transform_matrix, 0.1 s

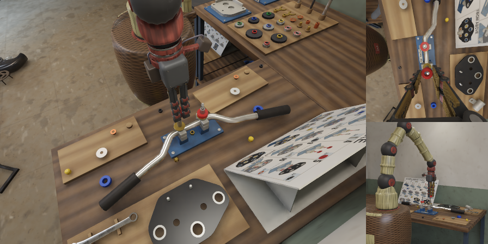R 495 -94 1023, 0 3 -100, 100 -2 0, 32. Camera 807 -197 1422, -54 20 -82, 43 90 -7
matrix: 0.017 1.000 0.000 0.495 0.999 -0.016 0.033 -0.094 0.033 -0.001 -0.999 1.023; gripper: 0.032

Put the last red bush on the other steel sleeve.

matrix: 0.017 1.000 -0.001 0.495 0.997 -0.016 0.077 -0.095 0.077 -0.002 -0.997 1.018; gripper: 0.000
